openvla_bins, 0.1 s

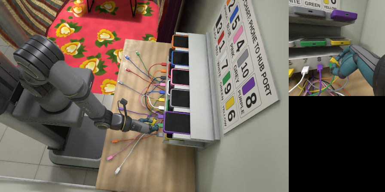R 43 117 761, 63 -5 78, 70 47 -54, 3, tips 16 27 91, 15 48 92, 5 37 53. Base. Camera 832, 4 -46 -89

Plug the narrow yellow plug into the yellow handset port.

129 131 125 130 132 146 0 128 128 128 128 128 128 128 128 128 128 128 128
